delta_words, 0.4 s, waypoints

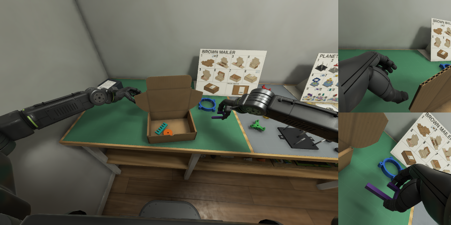R 262 417 375, -9 100 3, 1 -3 100, 35, tips 13 15 104, 18 62 105, 3 63 105, -11 58 102, -23 58 92. L -162 393 471, 77 64 5, 1 7 -100, 55, tips 13 -5 104, 18 -73 105, 4 -73 105, -10 -73 102, -23 -75 91. Base. Head 2 47. Camera 525, 0 73 68, 100 0 0

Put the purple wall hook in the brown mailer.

R left 70 near 3 ccw 29 close 14t501518496i500489498m500494499r500500500l500500500 L right 0 tipaway 0 close 1t500500500i500501500m500500500r500500500l500501501 B500500500
